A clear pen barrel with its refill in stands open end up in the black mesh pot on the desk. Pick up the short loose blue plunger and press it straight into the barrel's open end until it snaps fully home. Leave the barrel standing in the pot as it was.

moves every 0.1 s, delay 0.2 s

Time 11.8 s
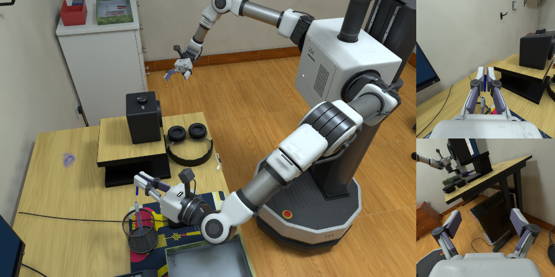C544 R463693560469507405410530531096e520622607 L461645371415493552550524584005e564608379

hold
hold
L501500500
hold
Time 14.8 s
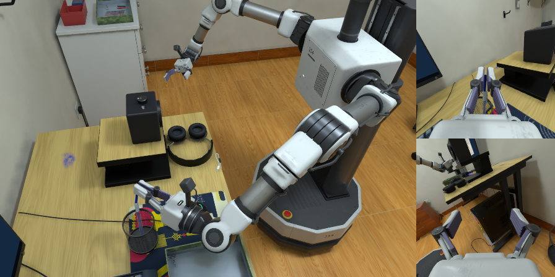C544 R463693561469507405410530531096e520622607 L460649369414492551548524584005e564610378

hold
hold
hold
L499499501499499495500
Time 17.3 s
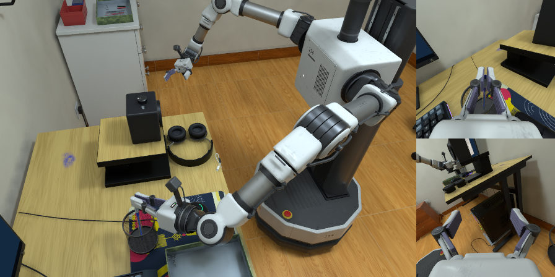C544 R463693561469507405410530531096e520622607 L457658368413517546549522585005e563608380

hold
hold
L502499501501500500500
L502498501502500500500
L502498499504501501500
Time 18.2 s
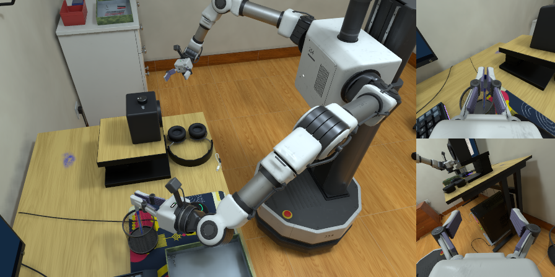C544 R463693561469507405410530531096e520622607 L457657368413514548549516585005e563610379

L502500501
hold
L501500500
hold
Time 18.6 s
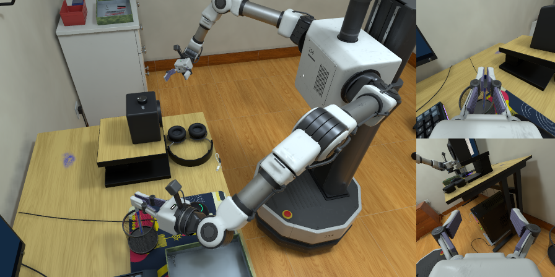C544 R463693561469507405410530531096e520622607 L458657368413514547549516585005e563610379

hold
hold
L502499501500500500522
hold
L501499500
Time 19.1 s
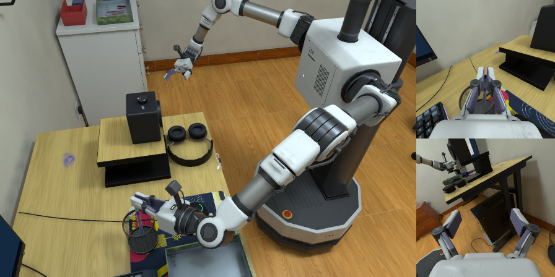C544 R463693561469507405410530531096e520622607 L457658367413514547549516585005e562611379

hold
L503495500
L508487499
L514479496
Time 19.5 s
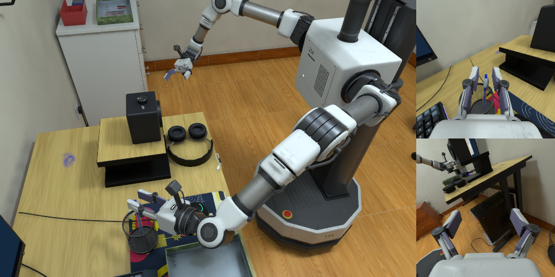C544 R463693561469507405410530531096e520622607 L457658367413514548549516585028e563610379

L521474491
L525473488
L527473485
L525476486
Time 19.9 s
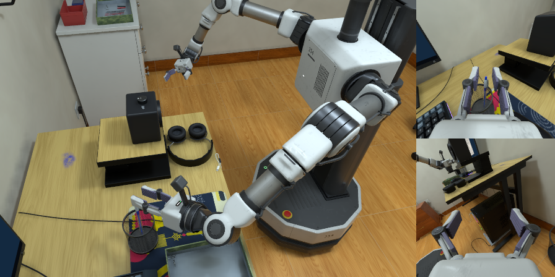C544 R463693561469507405410530531096e520622607 L463650365413514547549516586028e571602375

L521480488
L514486493
L507492496
hold
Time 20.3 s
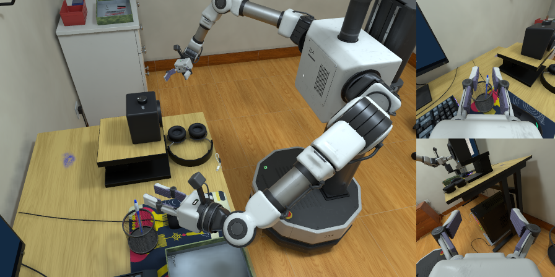C544 R463693561469507405410530531096e520622607 L472641360413514547549516586028e580597371

hold
hold
L502499501
hold
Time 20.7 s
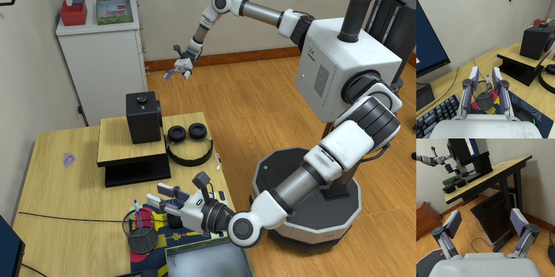C544 R463693560469507405410530531096e520622607 L473640359413514548549516585028e580597371

hold
hold
hold
hold
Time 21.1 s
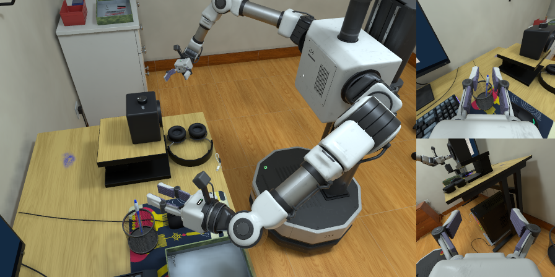C544 R463693560469507405410530531096e520622607 L473640359413514548549516585028e580597371

hold
hold
hold
hold
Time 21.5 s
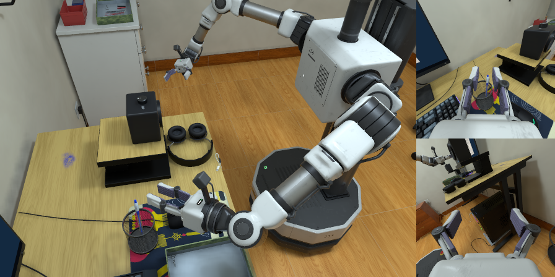C544 R463693560469507405410530531096e520622607 L473640359413514548549516585028e580597371

hold
hold
hold
hold
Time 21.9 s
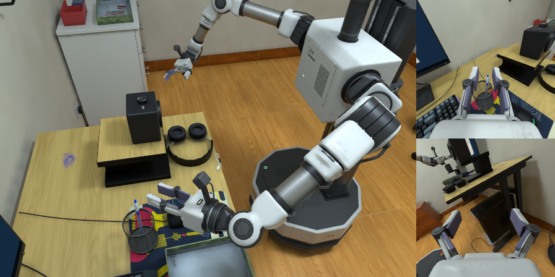C544 R463693560469507405410530531096e520622607 L473640359413514548549516585028e580597371

done
